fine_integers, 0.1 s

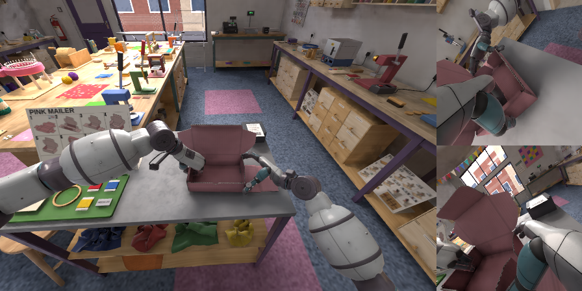R 640 -100 49, 3 91 -41, 100 -3 1, 119, tips 22 -38 137, 30 152 138, 6 153 138. L 655 116 32, 27 16 -95, 3 98 18, 0, tips 23 -44 153, 25 -68 151, 8 -56 74. Base. Head 0 42. Camera 193 -1 605, 75 0 -67, 0 -100 0
64038,-10020,4899,-15424,-15009,-10049,11900,2159,-3750,13704,3046,15219,13769,612,15320,13808,65514,11587,3198,775,28557,2464,0,2254,-4442,15264,2515,-6770,15114,836,-5593,7376,0,0,0,-4,7330

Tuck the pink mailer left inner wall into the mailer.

64268,-12495,5654,-15378,-15121,-9996,11900,2160,-4091,13363,3040,15804,13271,612,15759,13465,65437,11944,1822,841,28662,2446,0,2256,-4346,15264,2515,-6773,15115,837,-5590,7476,3,-7,-1,-14,7328
